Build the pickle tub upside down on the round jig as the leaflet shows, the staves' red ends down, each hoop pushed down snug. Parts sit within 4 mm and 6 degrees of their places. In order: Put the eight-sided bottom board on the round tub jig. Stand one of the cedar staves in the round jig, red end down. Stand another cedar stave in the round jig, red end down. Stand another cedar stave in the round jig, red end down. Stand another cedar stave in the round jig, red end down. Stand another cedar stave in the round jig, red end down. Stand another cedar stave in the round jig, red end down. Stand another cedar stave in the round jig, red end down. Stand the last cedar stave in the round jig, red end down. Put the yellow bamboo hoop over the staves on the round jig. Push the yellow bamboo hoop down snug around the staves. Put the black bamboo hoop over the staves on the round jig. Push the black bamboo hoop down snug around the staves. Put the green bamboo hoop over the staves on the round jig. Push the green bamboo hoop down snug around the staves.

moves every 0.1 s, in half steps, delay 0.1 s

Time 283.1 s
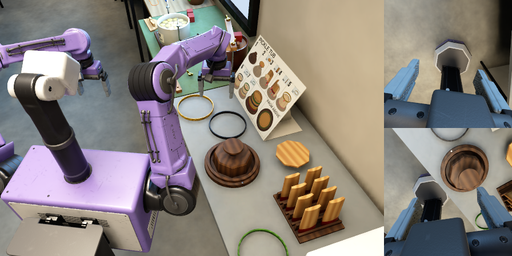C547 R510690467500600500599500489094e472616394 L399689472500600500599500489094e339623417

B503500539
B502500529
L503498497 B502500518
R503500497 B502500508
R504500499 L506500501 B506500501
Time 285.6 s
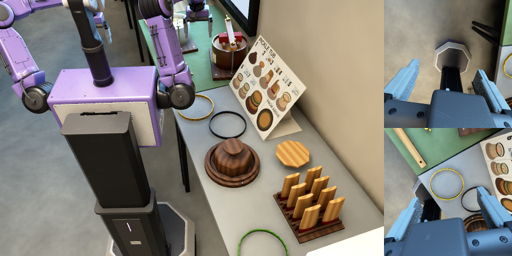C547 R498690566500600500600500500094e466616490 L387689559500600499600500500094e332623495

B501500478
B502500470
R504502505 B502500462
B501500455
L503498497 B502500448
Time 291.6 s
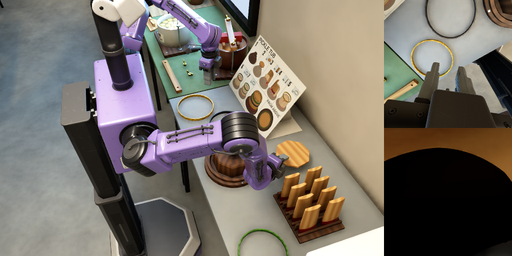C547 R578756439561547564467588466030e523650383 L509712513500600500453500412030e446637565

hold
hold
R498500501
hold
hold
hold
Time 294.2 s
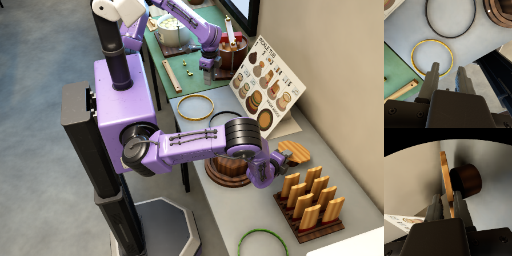C547 R583753444564538567474593473021e525655383 L509712513500600500453500412030e446637565

hold
hold
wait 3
R500484500
R500464500
R498438501
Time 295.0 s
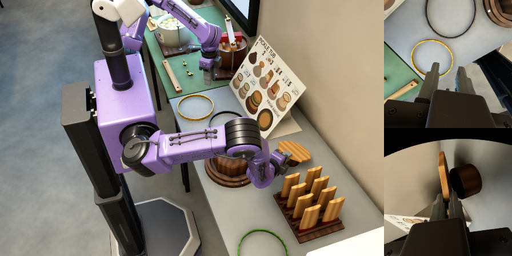C547 R583752444564538567474592473009e525655383 L509712513500600500453500412030e446637565

R492420499502498499500
R473414496505492496500
R450418492509486492500
R421438490514478489500
R399460487517470486500
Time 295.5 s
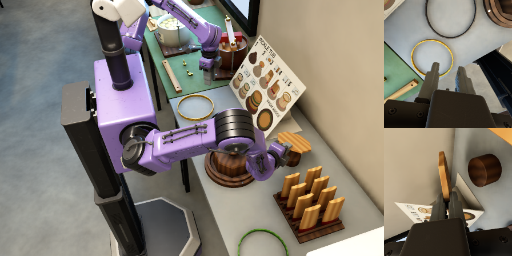C547 R579737444562536570476593473009e518642379 L509712513500600500453500412030e446637565

R386478485520466486500e484504440
R382488486520464486500
R385496486520466489500
R388502486520468489500
R392510485519468492500
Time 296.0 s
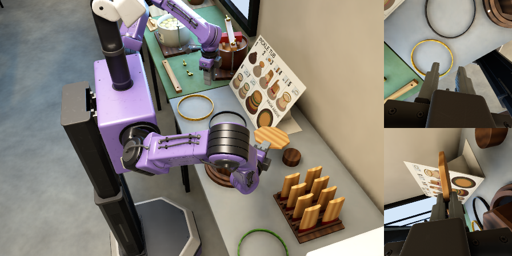C547 R557731441547520586490598482009e514642366 L509712513500600500453500412030e446637565

R395516486519470492500e511542473
R399520485519470495500e516546482
R405522485519472495500e517548486
R419520487515476496500e514544489
R437516490512482495500e511536491
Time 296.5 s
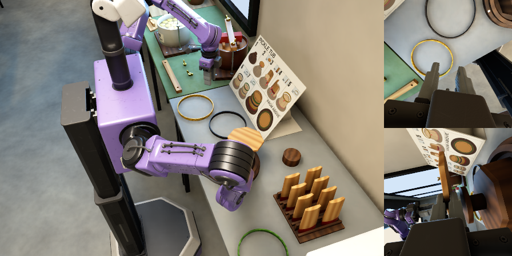C547 R535734437528506596498600495009e516651360 L509712513500600500453500412030e446637565

R464510494
hold
hold
hold
R497506497501498502500
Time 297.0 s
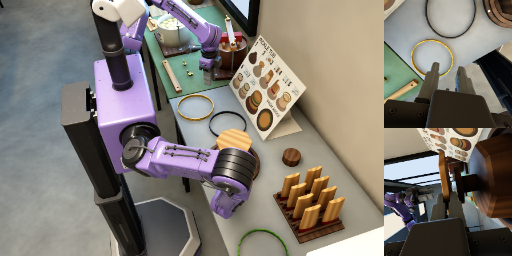C547 R527736436520500598500600500009e518655359 L509712513500600500453500412030e446637565

R498514494
R499520493
R501520494
R500514497
hold
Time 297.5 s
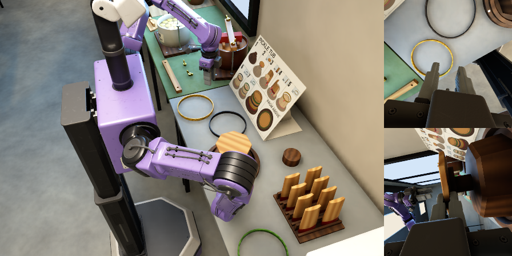C547 R526739435519500598500600500009e519658358 L509712513500600500453500412030e446637565

hold
hold
R498502501500498500522
hold
hold
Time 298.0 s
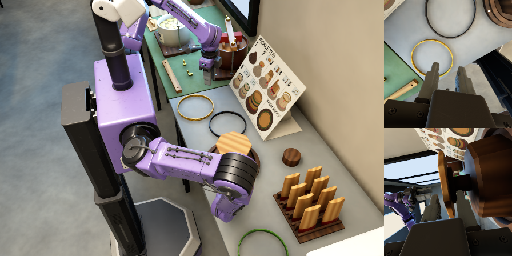C547 R526740435519499598500600501031e519659358 L509712513500600500453500412030e446637565

hold
R501500489498500501500
R500498472494500502500
R510496455483494504500e486448511
R528492446464488506500e480408542
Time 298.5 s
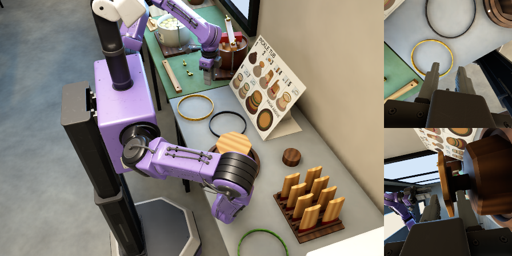C547 R526740432519502598499600499031e518658358 L509712513500600500453500412030e446637565

R549488449447482508500e474374581
R568482457431480508500e465364617
R580480465421478505500e455374643
R587478470417478503500e451398657
R588476472418478501500e452430662
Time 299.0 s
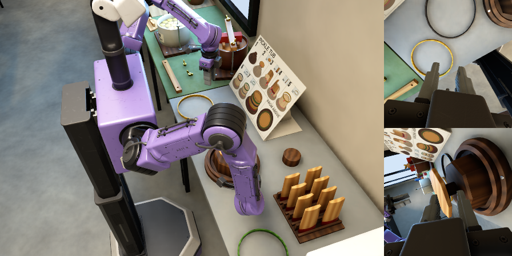C547 R538737422504544590497590456031e512635375 L509712513500600500453500412030e447637565

R588474469418478498500e455458659
R590474467418476495500e460486652
R591474466418476492500e467506639
R575476472432480494500e479508585
R546484483458488496500e489492509
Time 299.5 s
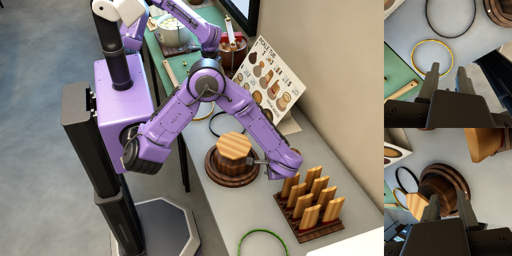C547 R557732415494587548511549413031e503626407 L509712513500600500453500412030e446637565

Re497480446
Re500476412
Re501480403
R500500500e501488401
Re502496402
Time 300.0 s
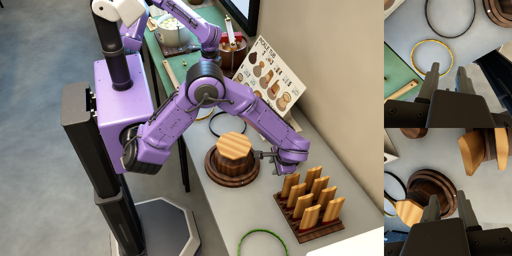C547 R561730414493593537514537408031e502624400 L509712513500600500453500412030e446637565

R500500503499500498503e502502405
R519492492483494496500e502502462
R549484478458486490500e504504543
R574482470440482487500
R578490472433482485500
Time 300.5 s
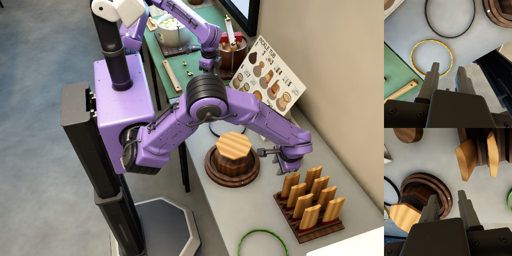C547 R566729411495597524520525405034e503623388 L509712512500600500453500412030e446637565

R564506481445484486500
R543522486463488489500
R524526488479494494500
R509520492
hold
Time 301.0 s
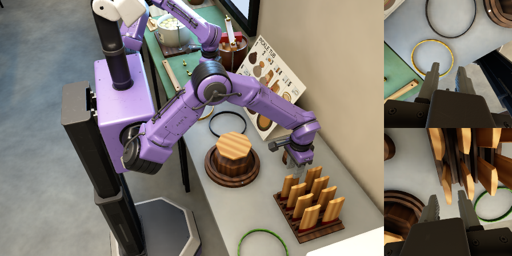C547 R577731408502600492529492405034e506629407 L509712513500600500453500412030e446637565

hold
hold
R500502500
R499514498500498500500
R500530497
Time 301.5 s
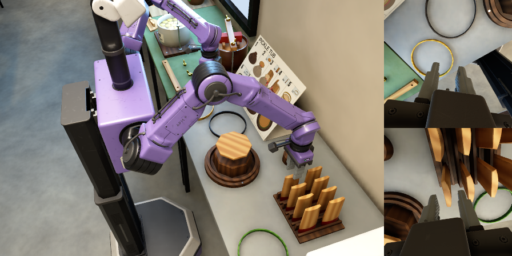C547 R577732408502600491529491405034e507629408 L509712513500600500453500412030e446637565

R499542498499498498500
R500544500499498498500
R500530500
hold
R500502500
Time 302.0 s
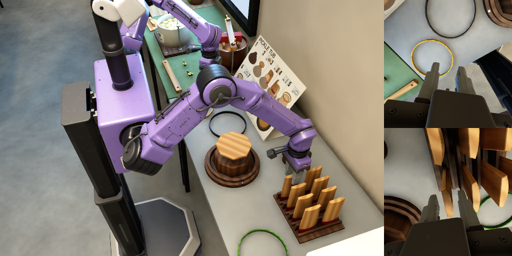C547 R577740408503600491530490405034e509633409 L509712513500600500453500412030e446637565

hold
R500500500500500500466
hold
R500500500
hold
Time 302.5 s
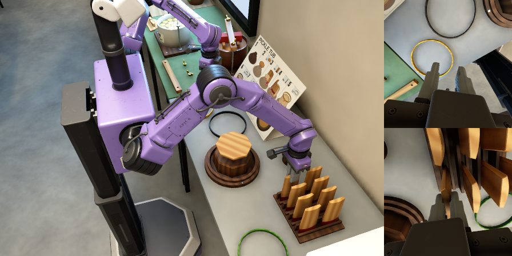C547 R577740408503600491530490405012e509633409 L509712513500600500453500412030e446637565

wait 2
R500482500
R498460501
R498428501
R493410504
R470414514
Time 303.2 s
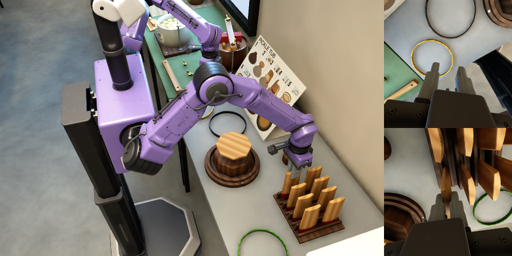C547 R577732408503600491530490405012e507630408 L509712513500600500453500412030e446637565

R441436526
R411470537
R393496547
R383514550501502502500
R380520550e431468513
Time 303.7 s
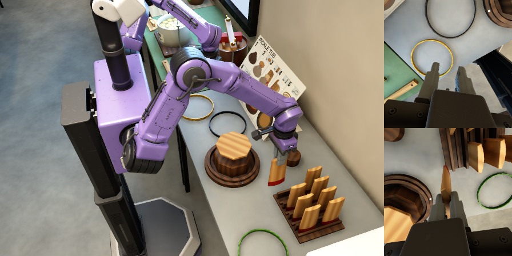C547 R562723415504600491530490405012e493620411 L509712513500600500453500412030e446637565

R383522547e439470496
R391520543e449474485
R411516537e465480482
R436512527e478486482
R464506516501500502500
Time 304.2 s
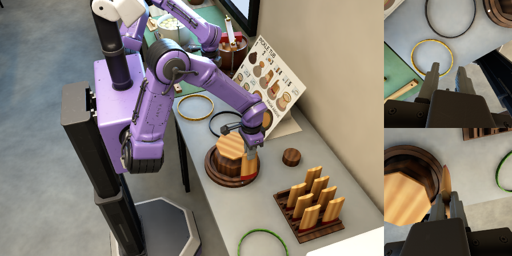C547 R539727424504600491530491405012e480614411 L509712513500600500453500412030e446637565

hold
hold
hold
hold
R494512515
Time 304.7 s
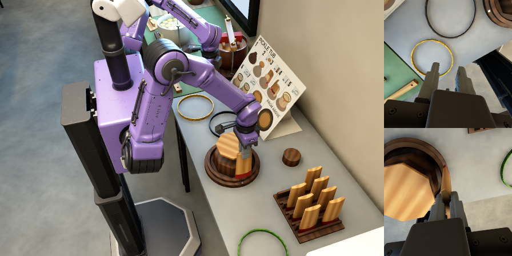C547 R536727425503600492530491405012e479613409 L509712513500600500453500412030e446637565

R490524529501500502500e518508509
R488538536e529514510
R491544530e535516510
R495544519
R496538511
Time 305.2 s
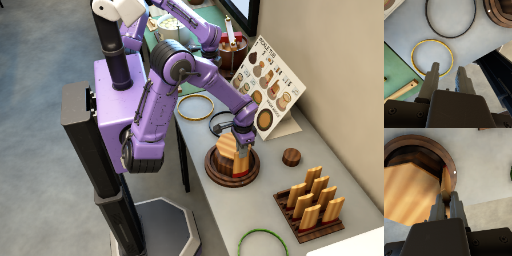C547 R534733431502600492530492405012e483615411 L509712513500600500453500412030e446637565

R498524504
hold
hold
hold
hold
R500504500501500502516
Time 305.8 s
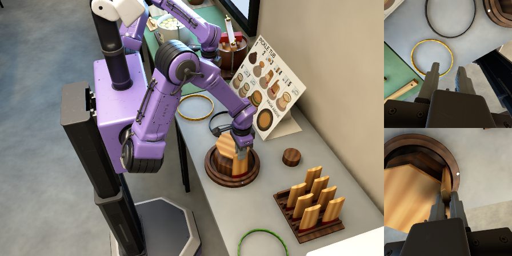C547 R534737432503600492530492405012e486617414 L508712513500600500453500412030e446637565

hold
hold
R502500499500500500500
R499490498
R499474498
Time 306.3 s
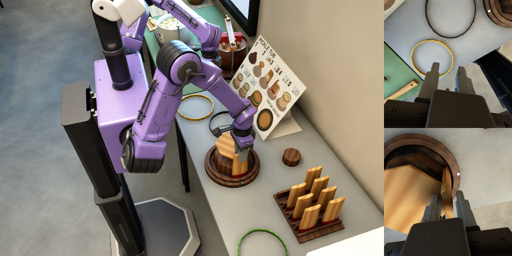C547 R534738432502600492530492405028e486617413 L509712513500600500453500412030e446637565

R509456492
R528442480
R557446459500500500503
R589466435
R613488417
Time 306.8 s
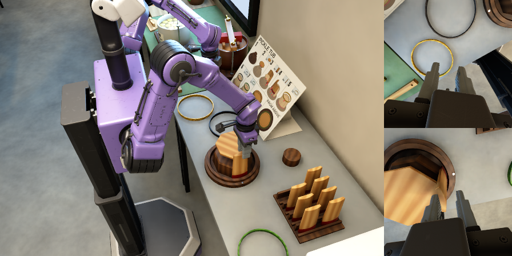C547 R538729429502600492530492405031e483614409 L508712513500600500453500412030e446637565

R624500408
R627502406
R627500406
R618502410499500498503
R604508419
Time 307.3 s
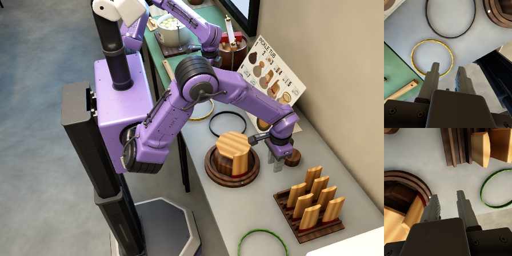C547 R563727410501600493530493405031e499620398 L509712513500600500453500412030e446637565

R581518438
R553526461
R529526481
R511516494
hold
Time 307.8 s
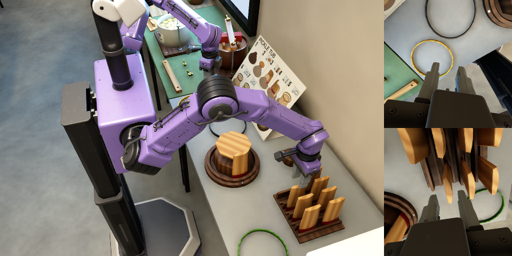C547 R580731398501600492530492405034e510629393 L509712513500600500453500412030e446637565

hold
hold
hold
R500516500499500498500
R502532499497500497500
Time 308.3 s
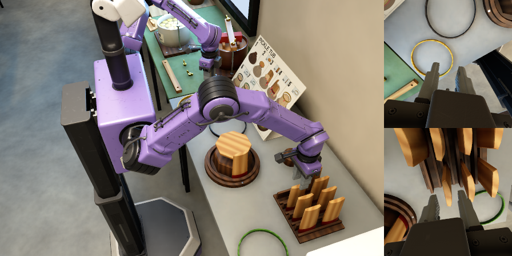C547 R580732398502600492530492405034e510630393 L509712513500600500453500412030e446637565

R500546497
R502546496497500497500
R502532496
hold
R500502500500500500500
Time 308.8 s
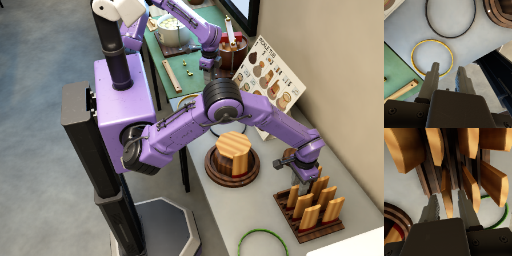C547 R580740397504599490530490405034e513633394 L509712513500600500453500412030e446637565

hold
R498498501500500500466
R500500500
hold
hold
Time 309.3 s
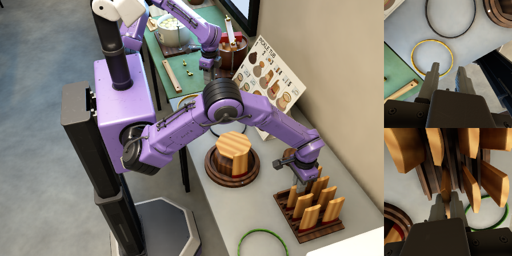C547 R580740397504599491530490405012e513633395 L509712513500600500453500412030e446637565

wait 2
R500482500
R500462500
R500430500
R495410507500498500500
R479410531500484500500
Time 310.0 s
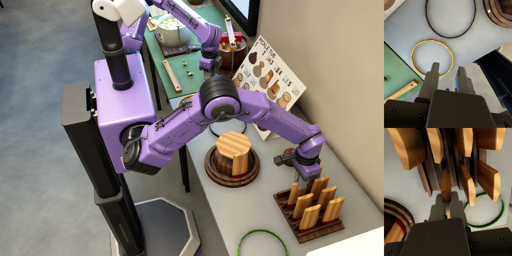C547 R580733397504599491530490405012e511631394 L509712513500600500453500412030e446637565

R458430563500468500500
R435462597501450502500
R421488617500438503500
R413508627500432503500
R410516623501432502500
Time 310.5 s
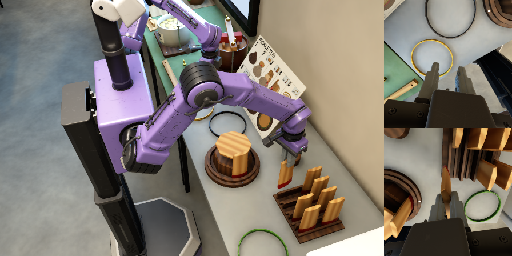C547 R569722414506599492557490418012e500621396 L509712513500600500453500412030e447637565

R415522611501436502500
R423524595501442502500
R438524572501456502500
R455518550501470502500
R475512526501484502500
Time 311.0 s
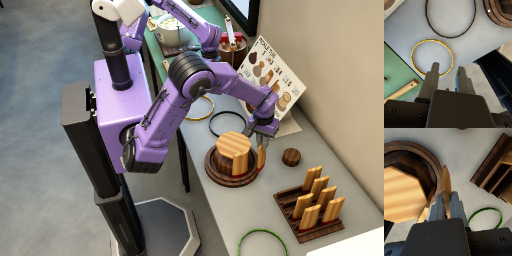C547 R553726435508600495585490449012e494618402 L509712513500600500453500412030e446637565

hold
hold
hold
hold
R485510507
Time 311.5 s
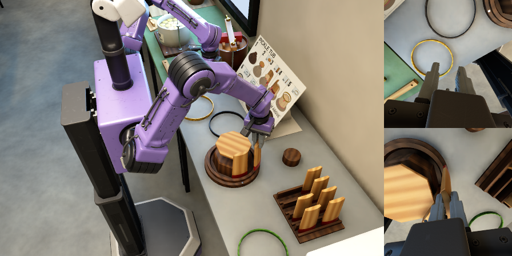C547 R550728437508600496588491453012e494618402 L509712513500600500453500412030e446637565

R472522513
R466536515
R470542514
R481544508
R491538505
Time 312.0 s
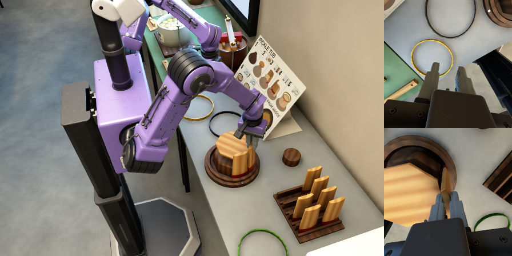C547 R545734440508600496588491453012e494619406 L509712513500600500453500412030e446637565

R496524501
R498512501
hold
R500502500
hold
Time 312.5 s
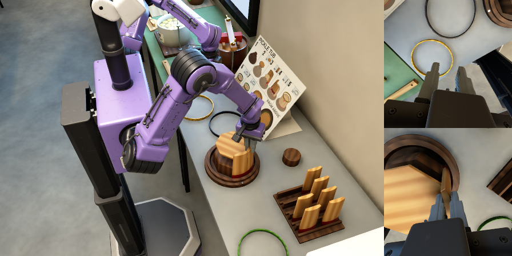C547 R544737440509600496588491453012e495620408 L509712513500600500453500412030e446637565

R500502500501500502516
hold
hold
hold
R500496500
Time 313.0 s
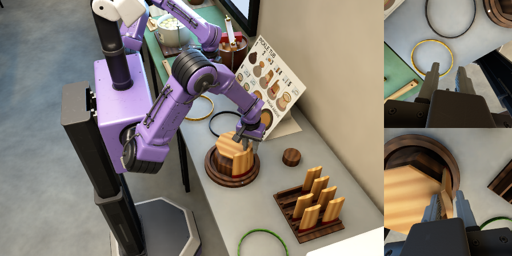C547 R544738440508600497588491453028e496620408 L509712513500600500453500412030e446637565

R500482500
R503466497
R522448489500510500500
R548442476500520500503
R588454459500536500500
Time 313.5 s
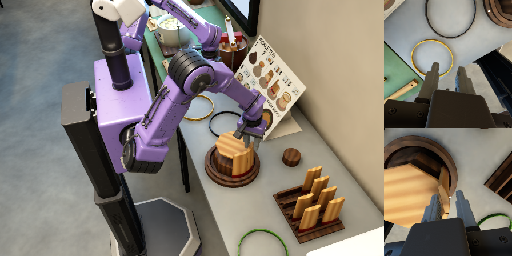C547 R546732439508600496587491451030e494619406 L509712513500600500453500412030e446637565

R618476445500548500500
R637496434500558500500
R645502430500562500500
R645502430499562498500
R640500431499560498503
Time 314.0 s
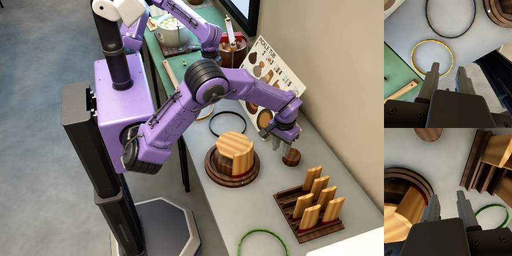C547 R572727427505600494562492422031e503625403 L509712513500600500453500412030e446637565

R628504438499554498500
R612512447499548498500
R579522464499534498500
R546530477499520498500
R519524492
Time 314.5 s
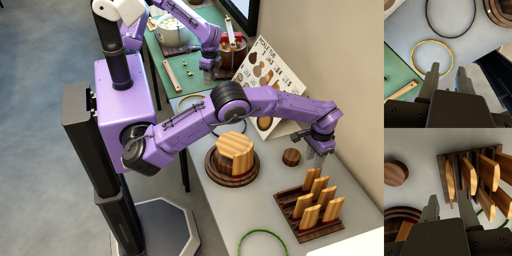C547 R596730416502600492532491405034e518642403 L509712513500600500453500412030e446637565

hold
hold
hold
hold
R503516497
R502530496
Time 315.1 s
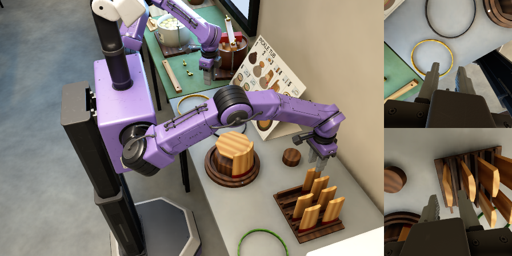C547 R597732415503600491530491405034e520646403 L509712513500600500453500412030e446637565

R502544493499500498500
R503542495
R502530496
R502514499
hold
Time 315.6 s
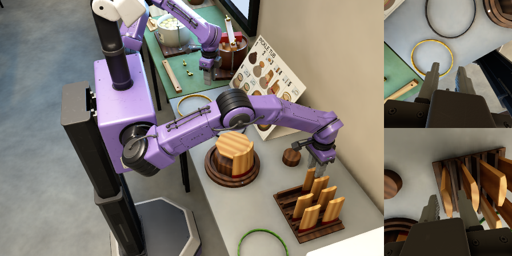C547 R598739414503600491530490405034e522649403 L509712513500600500453500412030e446637565

hold
R500500500500500500466
hold
hold
hold
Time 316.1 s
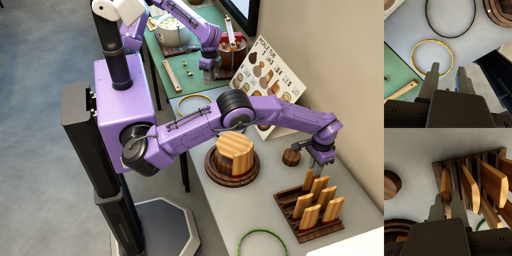C547 R598740414504600491530490405012e522649403 L509712513500600500453500412030e446637565

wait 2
R500482500
R500458500
R498424501
R494404505500496500500
R475410523500476500500
